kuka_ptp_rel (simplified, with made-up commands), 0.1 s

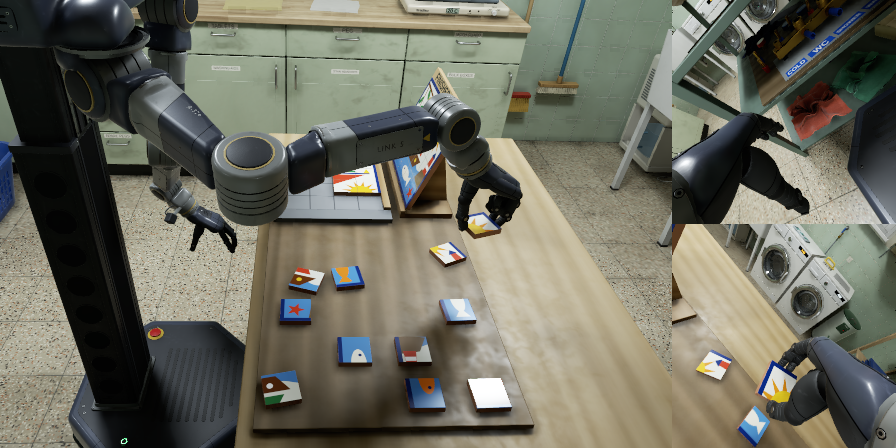R joints 39 82 -80 60 77 -58 2, 678 -241 999, 0 -1 -100, 95 32 -1, 51, tips 15 13 124, 24 79 126, 6 79 125, -10 41 57, -21 41 51. L joints 72 -15 31 50 52 -61 -139, 104 289 506, 0 0 -100, -100 0 0, 96, tips 15 12 123, 21 -106 124, 4 -106 125, -13 -107 122, -28 -104 102. Torso joints 603. Base. Camera 363 -1002 1541, 7 81 -59, 100 -5 5

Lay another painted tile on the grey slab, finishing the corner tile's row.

R: PTP_REL {A1 -3.41, A2 2.74, A3 -1.90, A4 1.33, A5 -3.50, A6 -2.28, A7 11.79}
R: GRIP(35.6)
R: SET_ring({ring_x 0.2, ring_y 1.8, ring_z -0.8})
R: SET_little({little_x -0.4, little_y 1.0, little_z -0.7})
L: PTP_REL {A1 -0.01, A2 0.03, A3 0.05, A4 -0.06, A5 -0.01, A6 0.00, A7 -0.04}
